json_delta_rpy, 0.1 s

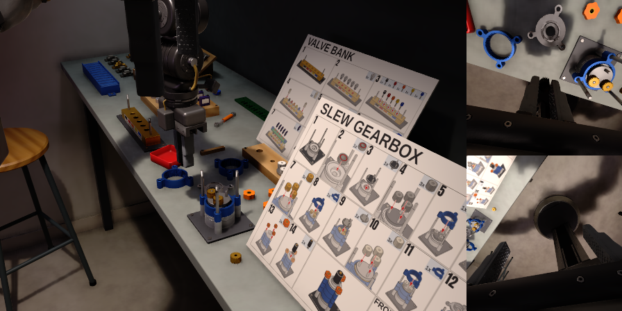R 366 -18 445, 0 0 -100, -25 -97 0, 110. L 360 446 106, 1 0 -100, 48 -88 1, 17. Camera 385 -447 567, 7 89 -46, 100 -9 -1

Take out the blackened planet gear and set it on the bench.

{"left": {"position": {"x": -2.7, "y": 2.1, "z": -20.6}, "rotation": {"roll": 0.3, "pitch": 0.3, "yaw": 0.6}, "grip": 0.12}}
